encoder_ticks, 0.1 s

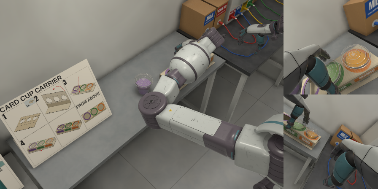R joints 66 80 -35 128 59 -62 39, 638 -359 970, 9 1 -100, 98 16 9, 75, tips 21 10 153, 30 106 155, 6 105 155. L joints 103 22 -76 102 39 -96 79, 768 -62 928, 0 0 -100, -99 -14 0, 119, tips 21 14 152, 30 -130 153, 6 -130 155. Torso joints 399. Base. Camera -16 805 1982, 53 -38 -76, -58 -82 0
2804,2955,1652,3504,2723,1339,2496,75,21,10,153,30,106,155,6,105,155,3221,2299,1187,3214,2490,960,2950,119,21,14,152,30,-130,153,6,-130,155,399,0,0,2048

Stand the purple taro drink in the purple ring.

2804,2956,1652,3504,2723,1339,2496,75,21,10,154,30,106,155,6,105,155,3231,2299,1192,3216,2500,953,2949,119,21,13,152,30,-130,153,6,-131,155,399,0,0,2048
